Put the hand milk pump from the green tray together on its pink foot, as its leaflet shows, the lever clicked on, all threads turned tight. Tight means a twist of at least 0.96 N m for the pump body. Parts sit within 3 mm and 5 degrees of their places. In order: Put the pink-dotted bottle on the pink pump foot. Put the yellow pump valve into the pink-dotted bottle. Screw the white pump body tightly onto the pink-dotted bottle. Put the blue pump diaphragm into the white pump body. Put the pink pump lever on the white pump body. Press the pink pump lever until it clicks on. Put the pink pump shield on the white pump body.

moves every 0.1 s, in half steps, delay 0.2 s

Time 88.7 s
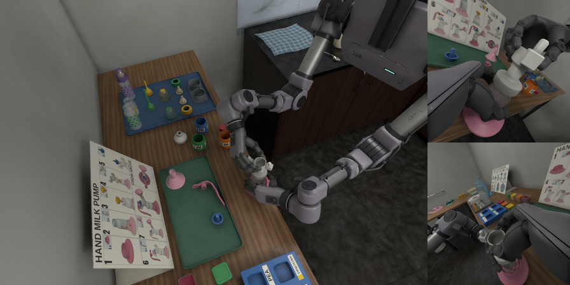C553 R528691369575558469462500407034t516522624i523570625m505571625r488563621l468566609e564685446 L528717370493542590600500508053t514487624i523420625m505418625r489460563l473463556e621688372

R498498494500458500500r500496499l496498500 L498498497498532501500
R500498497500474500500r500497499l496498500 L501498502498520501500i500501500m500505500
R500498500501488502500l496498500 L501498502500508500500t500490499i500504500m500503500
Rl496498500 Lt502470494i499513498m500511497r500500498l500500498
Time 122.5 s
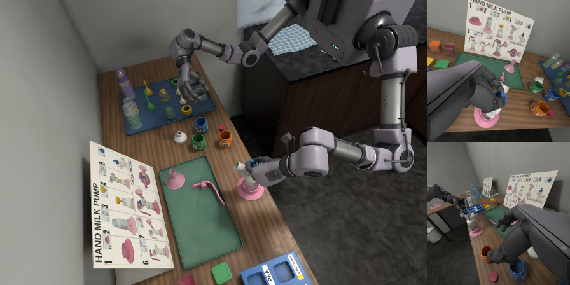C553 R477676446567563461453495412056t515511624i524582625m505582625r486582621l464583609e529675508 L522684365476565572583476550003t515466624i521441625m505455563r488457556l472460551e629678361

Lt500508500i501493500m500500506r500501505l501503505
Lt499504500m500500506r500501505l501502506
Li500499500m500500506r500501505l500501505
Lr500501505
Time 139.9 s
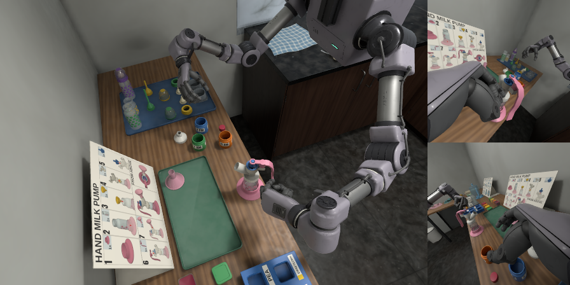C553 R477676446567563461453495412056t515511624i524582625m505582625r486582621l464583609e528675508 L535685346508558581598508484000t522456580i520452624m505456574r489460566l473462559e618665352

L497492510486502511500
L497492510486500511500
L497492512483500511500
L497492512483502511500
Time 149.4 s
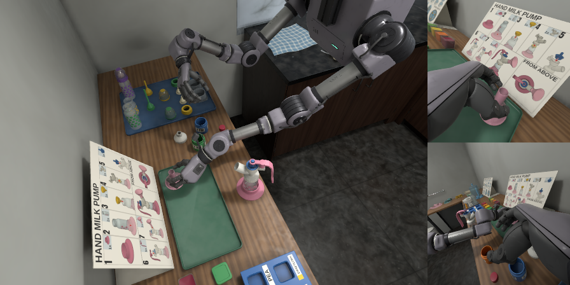C553 R477676446567563461453495412056t515511624i524582625m505582625r486582621l464583609e529675508 L446716376420557520524500597046t515484624i523423625m505423625r489460566l473462560e565678417

Lt500498500i500502500m500501500
Lt500494500i500505500m500505500
hold
Lt500495500i500505500m500505500
Lt500496500i500505500m500505500
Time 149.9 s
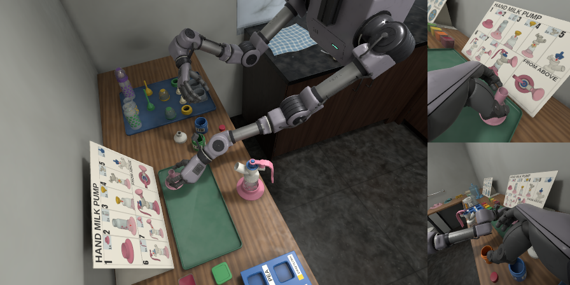C553 R477676446567563461453495412056t515511624i524582625m505582625r486582621l464583609e529675508 L446716376420557520524500597039t515480624i523426625m505426625r489460566l473462560e565678417

Lt500496500i500505500m500505500
Lt500496500i500505500m500505500
Lt500495500i500505500m500505500
Lt500495500i500505500m500505500
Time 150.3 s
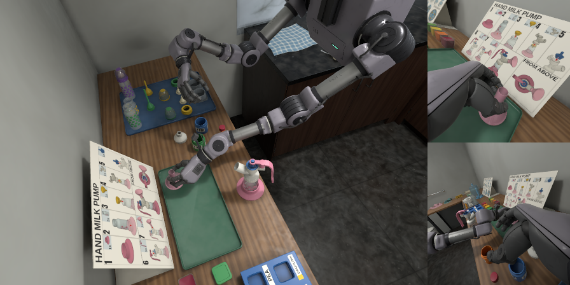C553 R477676446567563461453495412056t515511624i524582625m505582625r486582621l464583609e529675508 L446716376420557520524500597028t515475625i522432625m505432625r489460566l473462560e565678417

Lt500495500i500505500m500505500
Lt500500499i500505500m500499500
Lt501487496i500505498m500505497r500500499l500500499
Lt503473491i499511496m500511495r500500497l500500497
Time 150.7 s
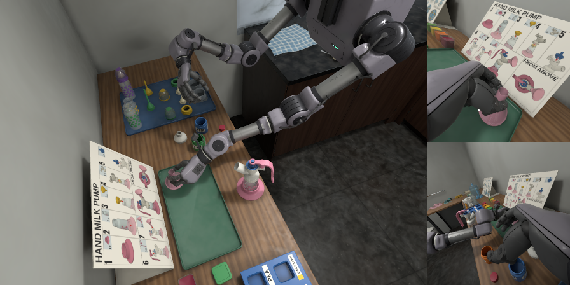C553 R477676446567563461453495412056t515511624i524582625m505582625r486582621l464583609e529675508 L446716376420557520524500597021t515473625i522437626m505436626r489460566l473462560e565678417

Lt504464485i499516494m500516493
Li499516493r500500497l500500497
Li499518493m500517493r500500497l500500498
Lr500500497l500500498
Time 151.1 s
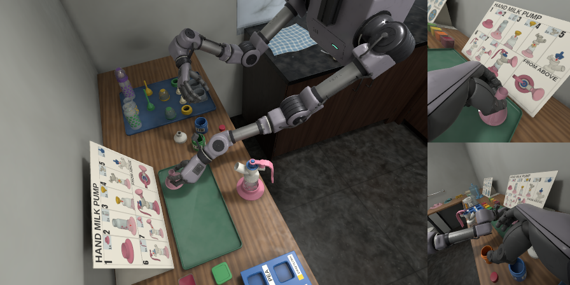C553 R477676446567563461453495412056t515511624i524582625m505582625r486582621l464583609e529675508 L446716376420557520524500597017t515469624i522437625m505436625r489460564l473462557e565678417

Lr500500497l500500498
hold
Lr500499497l500499498
Rt500498501i500503501m500502501r500499500
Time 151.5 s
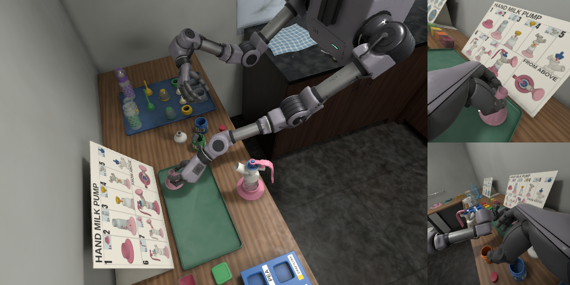C553 R477676446567563461453495412056t515511624i524582625m505582625r486582621l464583609e529675508 L446716376420557520524500597017t515469624i522437625m505436625r489460559l473462554e565678417

Rt500491501i501511501m500508501r501485495l502493500
Rt500483500i502517500m500516501r503464477l506472494 Lr500499498l500499498
Rt500481498i502516499m500520500r503462458l508458474
Rt500486498i501510499m500516499r501476456l506465454
Ri501506499r500493473
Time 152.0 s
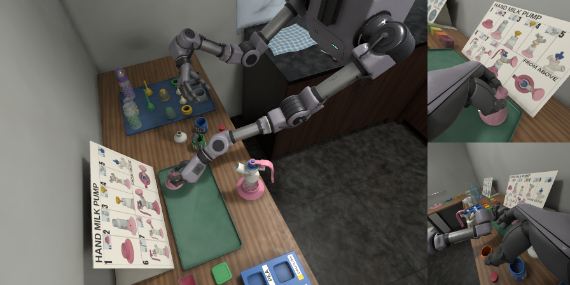C553 R477676446567563461453495412089t515495624i525600626m505598626r489546597l471553601e529675508 L446716376420557520524500597017t515469624i522437625m505436625r488458556l472461551e565678417

Rl500498481
Rt501499500r500500495l500500495
Rr500501496l500501496
Rt500501500i500497501m500498500 L502496499
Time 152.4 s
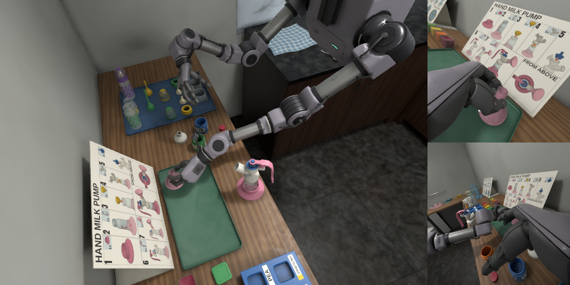C553 R477676446567563461453495412096t515488623i526605624m505607625r489539569l473537563e529675508 L446716376420557520524500597017t515469624i522437625m505436625r488458556l472460551e565678417

Ri500496501m500499500 L502476499
Rt500509503i499493502m500495501r500500498l500500498 L501454502503498500500
Rt500503501i500499500m500497500r500500499l500500499 L507440505514496502500
Ri500501500 L515440509526492500500
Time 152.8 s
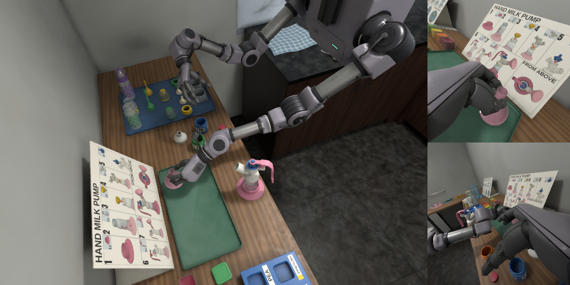C553 R477676446567563461453495412096t515490624i525601626m505605625r489540566l473537559e529675508 L446711376420557520523499597017t515469624i522437625m505436625r488458556l472460551e566679419

R500500497r500500501l500500501 L524450514540490499500
R501500494496502501500 L532462518550488499500
R500498480487506503500 L533464520553486499500
R498498466478512502500 L535466521556486499500
